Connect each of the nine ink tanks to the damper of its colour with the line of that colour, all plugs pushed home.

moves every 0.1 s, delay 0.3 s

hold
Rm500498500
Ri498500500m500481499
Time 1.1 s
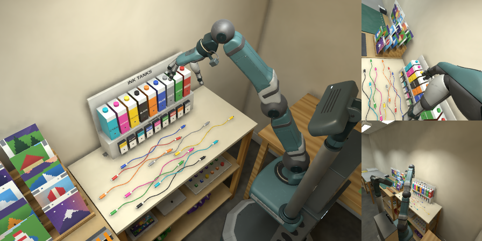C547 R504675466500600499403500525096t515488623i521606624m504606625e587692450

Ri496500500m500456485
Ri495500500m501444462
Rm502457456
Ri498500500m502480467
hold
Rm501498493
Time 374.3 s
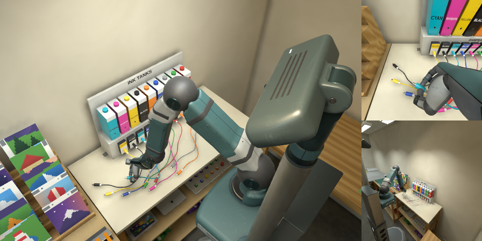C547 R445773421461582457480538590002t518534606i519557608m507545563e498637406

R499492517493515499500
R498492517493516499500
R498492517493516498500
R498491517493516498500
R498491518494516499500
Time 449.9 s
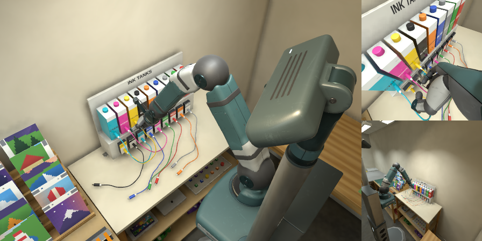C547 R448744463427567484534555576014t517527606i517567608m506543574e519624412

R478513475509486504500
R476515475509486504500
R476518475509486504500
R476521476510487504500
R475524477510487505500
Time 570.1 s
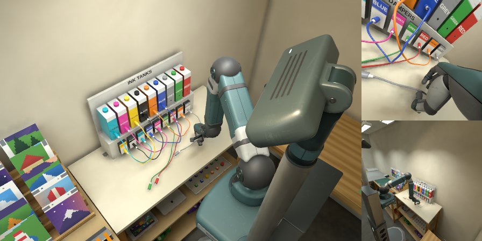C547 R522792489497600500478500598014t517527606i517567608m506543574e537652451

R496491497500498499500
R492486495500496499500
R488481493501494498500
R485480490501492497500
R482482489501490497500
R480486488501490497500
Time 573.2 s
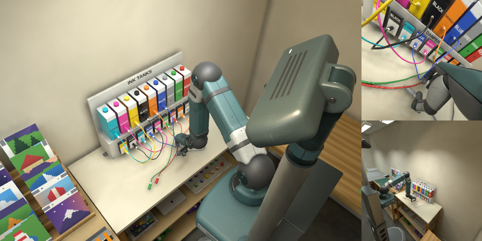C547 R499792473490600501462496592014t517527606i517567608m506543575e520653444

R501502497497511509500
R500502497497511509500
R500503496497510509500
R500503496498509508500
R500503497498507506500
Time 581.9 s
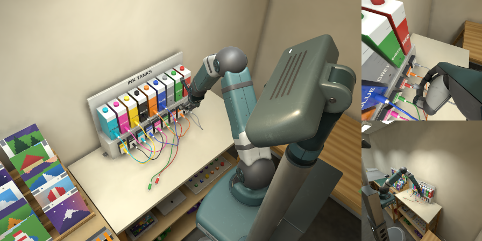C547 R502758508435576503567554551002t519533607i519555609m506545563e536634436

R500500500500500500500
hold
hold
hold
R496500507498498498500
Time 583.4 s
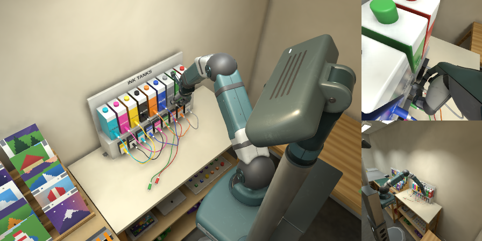C547 R492761520437578497566556551002t519533607i521555609m506545563e531644444

R499496501i500491494
R499496501t500507496i500489493
R499496501t501508495i501488492
Rt501510495
Rt501511494i500485489
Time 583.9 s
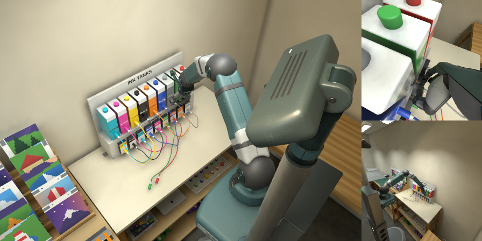C547 R492759521437577497566556551002t519533607i520555609m506545563e531644444

Rt501512493i502485489
Rt501511494i502486490
Rt502512494i503485490
Rt501508496i502488492
Rt502511494i503485490
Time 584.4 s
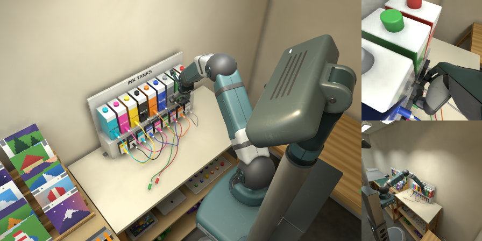C547 R492759521437577497566556551002t519533607i519555609m506545563e531644443

R500501500t502514493i504484489
R499502500t501512494i503486490
R499502500
R498502501
R498502502500501500500t502515492i504483488
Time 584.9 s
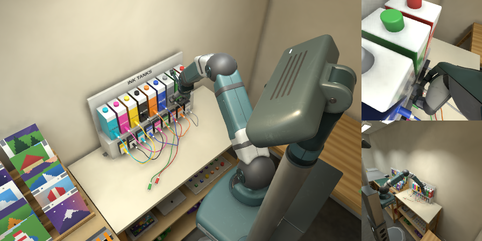C547 R492759521437577497566556551002t520533607i519555609m506545563e531644443

R498502503499502500500t502517490i504481485
R497501503499502500500t502520488i505479483
R496501502499502500500t503522486i506477481
R496500503499502500500t503525484i506476479
R497500504499502500500t504525483i507475477
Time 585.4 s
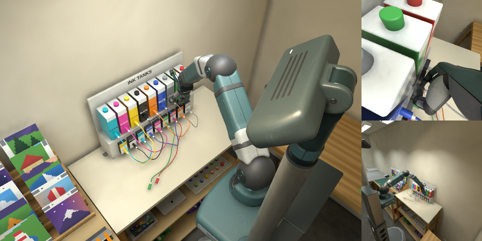C547 R491759521436577498566556549002t519533607i519554609m506545563e531645444

hold
hold
R498500502t503520488i505479484
R499501501t501507497i502492496
Rt500499500i500501500
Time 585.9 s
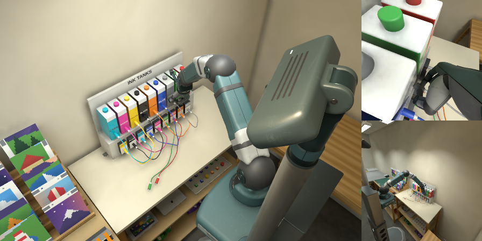C547 R490760522436577498567557547002t519534607i519555609m506545563e530646444

R500501500t500496500i500503500
R503502498501498500500t500494500i499505500
R506504494503496500500t499494500i498508499m500499505
R508504491504495500500t499497500i499506499m500498507
R508503491504495500500t499500500i499503499m500499508
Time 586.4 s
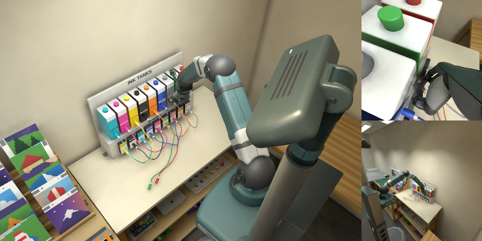C547 R490760521436577499567557547005t519531607i519557609m506545563e530645444

R505501494503497500500t500504500m500500506
Ri500499500m500500505
Rm500500502
Rm500500502
Rt500504500i501495500
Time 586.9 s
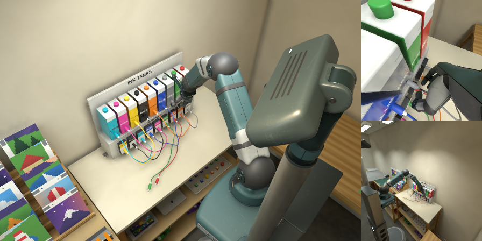C547 R494761518436577499564553555010t518529607i518564608m506544571e532643443

hold
Ri501495500
Rt500503499i501495499
Ri500495500
Rt500502500i500495500
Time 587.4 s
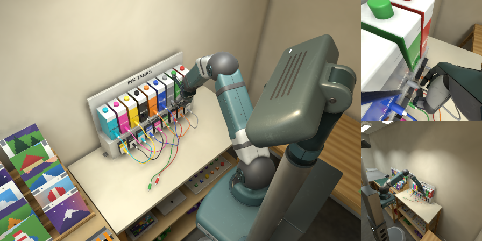C547 R494761518436577499564554555003t518533607i519559608m506543574e532642443

Rt500497500i500495500
Ri501495499
Rt500500499i500499499
Rt500504498i500498498m500500499
Rt500506498i500498498m500500497
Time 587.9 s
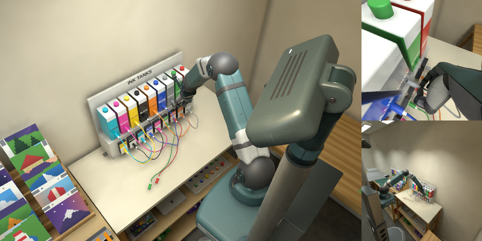C547 R494761518436577499564554555000t518534607i519553608m506544574e532642443

hold
Rm500500497
Ri500497499m500500497
Ri501496498m500500497
Rt500504498m500500497
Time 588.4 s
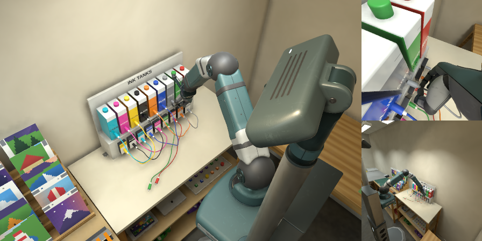C547 R494761518436577499564554555000t518536606i519552607m506544572e532642443

Rm500500497
Rt500505498m500500497
Ri500495498m500500497
Rt501506498i501494497m500500497
R499498501t501509496i502491495m500501498
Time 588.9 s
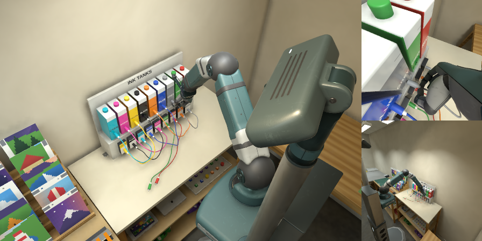C547 R494761518436577499564554555000t518536606i520552608m506544567e532642443

R498496502t501510495
R497496504t501511495i502490494m500501499
R496498505t501512494i502489493
R494499506t502513493i503487492
R493500508t502515492i503486491
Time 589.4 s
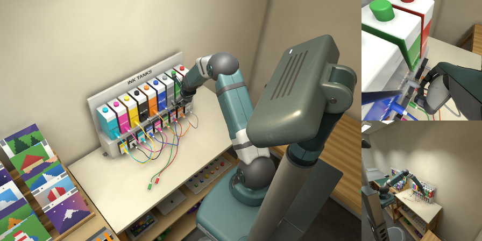C547 R494760518436577499564554555000t518537606i519551608m507545563e532642442

R492499509i503485490
R491499510
R490499511
R490498512
R491497511
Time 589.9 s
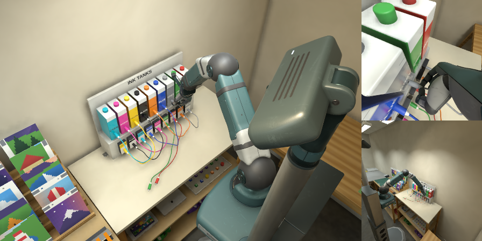C547 R493760519436577499564554555000t515538605i519552608m507545563e532643443

hold
hold
hold
hold
R496500504
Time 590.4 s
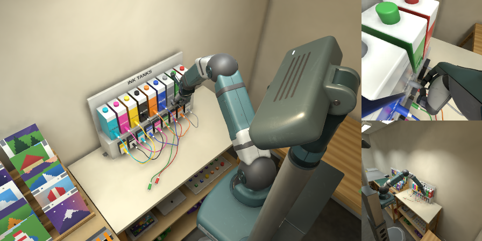C547 R492760520436577499564554554000t513539604i519552608m507545563e531644443

R500502499
R501502498
R501501498
R501500499
hold
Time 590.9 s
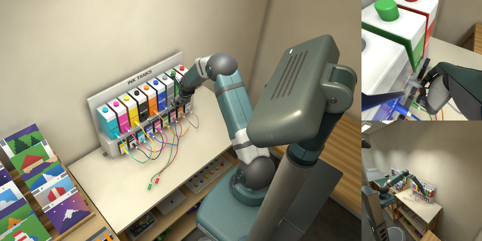C547 R492761519436577499564554555000t514539604i519551608m507545563e531643443

R501499500
hold
hold
R500500499
hold
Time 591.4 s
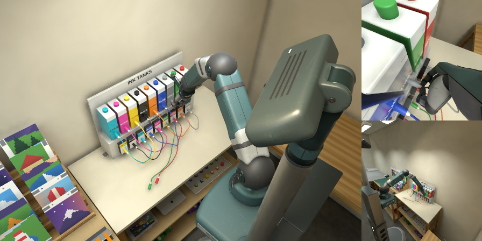C547 R492761519436577499564554555000t515540604i519551608m507545563e531643443

Rt504508496i502492493m500500502
Rt503499501i500503498m500499504
Rt503492503i499511500m500497508
Rt503491504i498512500m500499509
Rt502491503i498510501
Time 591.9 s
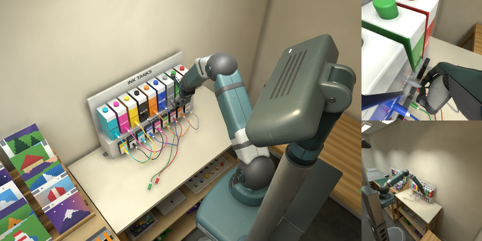C547 R492761519436577499564554555000t515540604i519551608m507545564e531643443

Rt500497500i499504500
Ri500500501m500500502
Ri500499500
Ri500499500
hold
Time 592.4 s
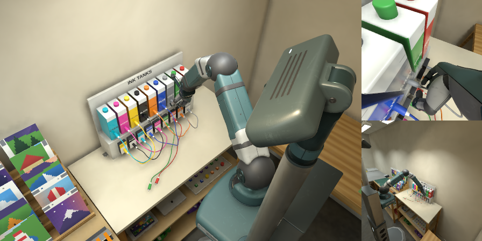C547 R492761519436577499564554555009t518530607i518564608m507543573e531643443

R502498500
R503497500
hold
hold
R500500500
hold
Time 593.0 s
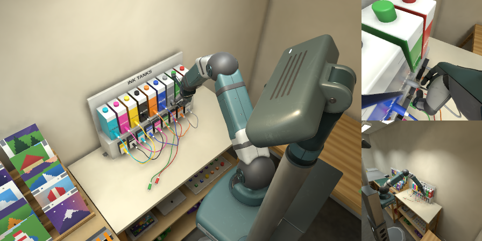C547 R493760519436577499564554555007t517531606i518563608m507543574e532643443

Rt500504500i500495500
hold
Rt500504500i501495500
Ri501495500
Rt500502500i501495500
Rt500502500i500495500
Rt500498500i500499500
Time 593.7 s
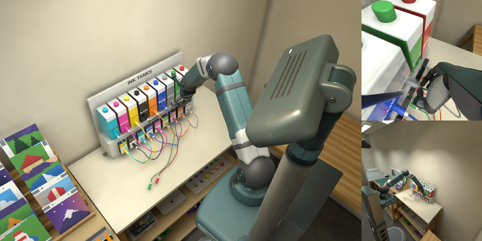C547 R493760519436577499564554555002t517534606i518559608m507543574e532643443

Rt500501499i500497498m500501499
Rt501505497i501494496m500500497
Rt501505498i501494497
Rt501503499i501497499m500500497
Rm500500497
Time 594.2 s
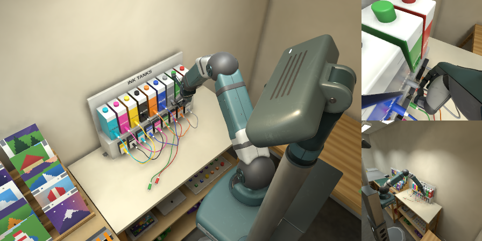C547 R493760519436577499564554555000t517535606i519554608m507543574e532643443

Rt500503499i500497499m500500497
Ri500496498m500500497
Rt500504498m500500497
Rm500500497
Ri501495498m500500497
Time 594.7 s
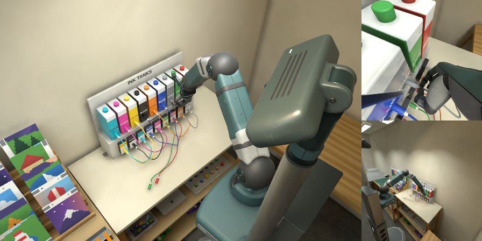C547 R493760518436577499564554555000t518537606i519552608m507543569e532643443

R500499500t500506498i501494497m500500497
R499499500t501509496i502492495m500501498
R498499501t501510495i502491494
R497499502m500501499
R496499504t501511494i502489493
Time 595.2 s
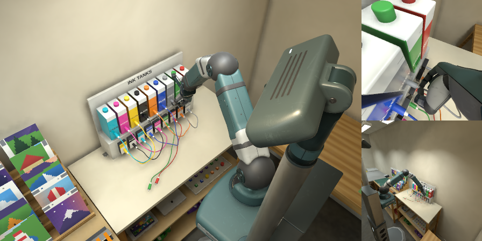C547 R493760518436577499564554555000t518537606i519552608m507543565e532642442

R495499506t502512493i503488492
R494499507500500500500t502514492i503487491
R493499508t503515491i503486490
R492498509t503515492
R492498511
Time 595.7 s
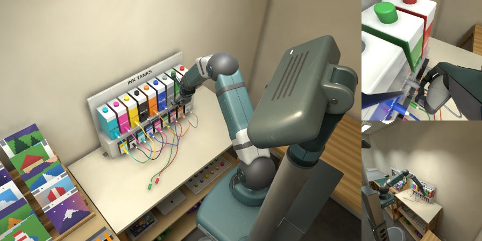C547 R493760519436577499564554555000t517538605i519552607m507545563e531643443

R491498512
hold
hold
hold
R497498505t505513493
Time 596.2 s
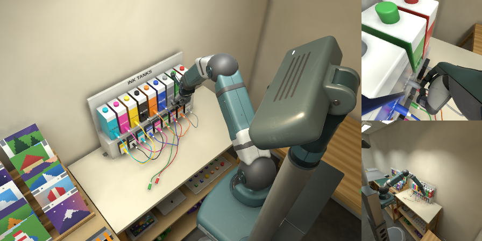C547 R492760519436577498564554554000t514539605i519553608m507545563e531644443

R502499500t505507496i502491494m500500502
R502500499t504497500i500504498m500500504
Rt503489503i498513500m499499509
Rt502487503i498515500
R502498500t501488503i498512501
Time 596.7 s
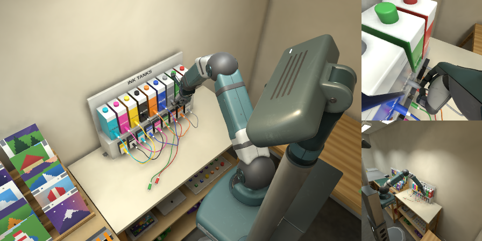C547 R492760519436577499564554555000t514539605i519553608m507545564e531643443

R506491499t500495500i499505501m500500503
R509483497t500499499i500501500m500500502
R508478491502496499500t500501499i500499500m500500502
R505477484503492498500
R501481478503489497500
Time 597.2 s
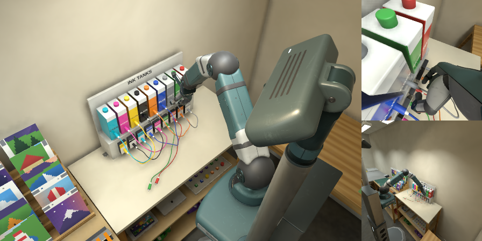C547 R494757518436577499564554555016t517526607i517568608m506543573e532641442

R497488474503487496500
R493494473504485496500
R491497473504484496500
R490500473504484496500
R490503472504484496500
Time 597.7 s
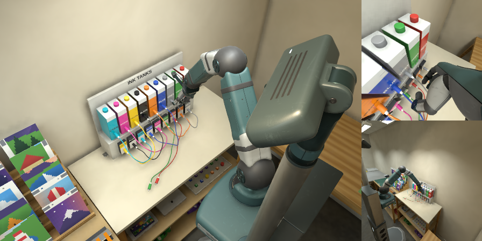C547 R496748509440580493557548567014t517526607i517567608m506543574e535631433

R489504473504484496500
R489505473505484497500
R489506474505484497500
R488507474504484497500
R488508474504484497500
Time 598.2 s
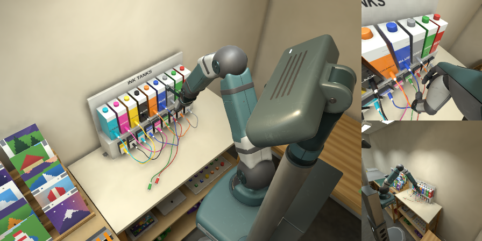C547 R491749493451586483534537586014t517527607i517567608m506543574e534626426

R488509474505484497500
R488510474505484497500
R488510474504484497500
R488511474504484497500
R488511475505484497500
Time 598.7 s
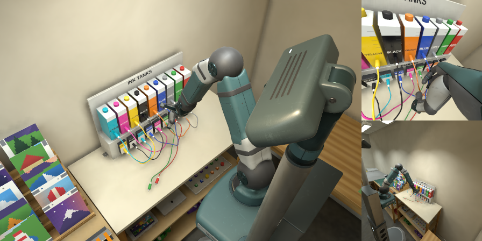C547 R485754478463590478508527596014t517527607i517567608m506543574e530625422

R488512475505484497500
R488512475505484497500
R488513475505484497500
R488514475505485497500
R489514475505484497500
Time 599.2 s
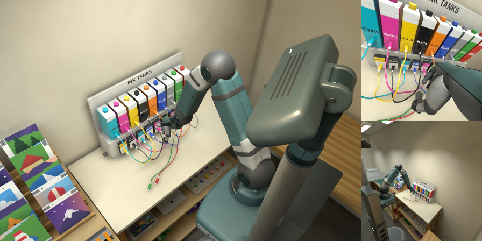C547 R480760465476595478480518596014t517527607i517567608m506543574e525626421

R488514476506484498500
R488516476506485498500
R489516476505485498500
R489517476505484498500
R489518476506484498500
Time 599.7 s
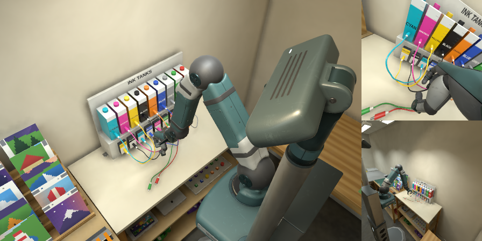C547 R474768452488598483452510587014t517527607i517567608m506543574e517630420

R489519476506484498500
R489520476506485498500
R489521477505486498500
R490522479505486499500
R492522482505488499500
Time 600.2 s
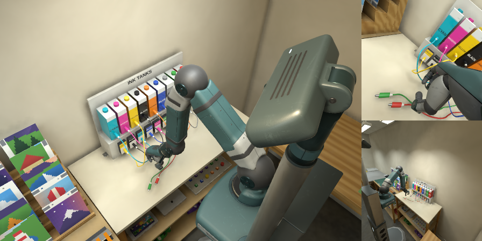C547 R469778440497600492429504570014t517527607i517567608m506543574e506637419

R494520486503491499500
R496516491502495500500
R498511496
R499506498500499500500
hold
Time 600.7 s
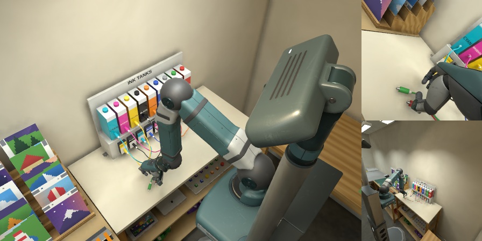C547 R465790431500600500415500553014t517527607i517567608m506543574e495648417

hold
hold
R500507494500499500500
R500513488500498500500
R500515489500497500500
R500513492
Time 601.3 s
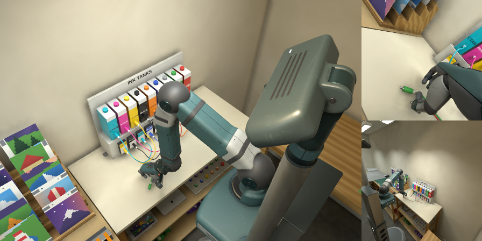C547 R464792430500600500415500552014t517527607i517567608m506543574e493651417

R500509495500499500500
R500506496
hold
hold
hold
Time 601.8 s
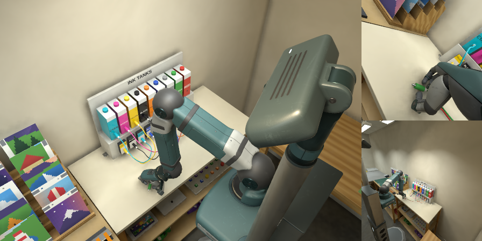C547 R464798426500600500413500549014t517527607i517567608m506543574e489658416

Rt501504500i501496501
hold
Ri501496501
R501502500t500503500i500495500
hold
Rt500498500i500496500
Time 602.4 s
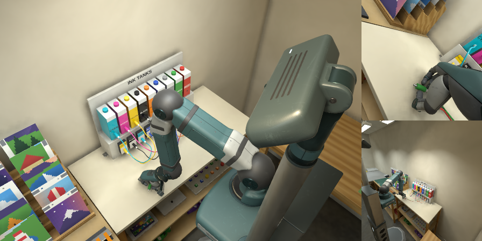C547 R464799425500600500413500549009t517530606i518564607m506543574e488658416

Rt500496500i500496501
Ri500496501
Ri500496501
Ri501495500
hold
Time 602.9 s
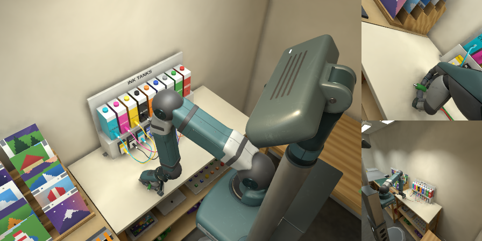C547 R464799425499600500413499549007t517529606i518559607m506543574e488658416

Ri501495500
hold
Rt500502500i499500500
Rt500505499i500499499m500500497
Rt500507498i500497498
